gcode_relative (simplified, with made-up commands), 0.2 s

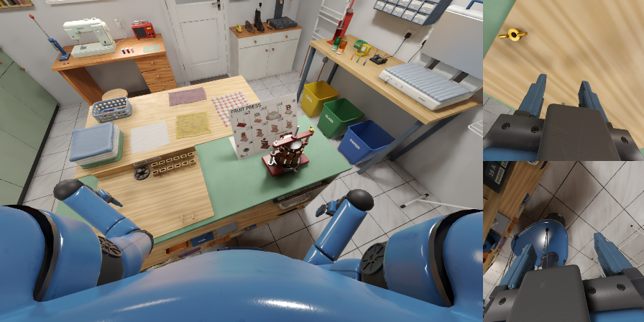R 300 -400 918, 0 0 -100, -34 -94 0, 94. L 324 601 924, -1 -1 -100, 82 -58 0, 54. Base. Camera 101 0 1672, 56 1 -83, 1 -100 0

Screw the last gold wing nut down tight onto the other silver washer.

T2 G91 G1 X-20.4 Y43.7 Z-6.1 A0.3 B0.4 C7.2 S53.6
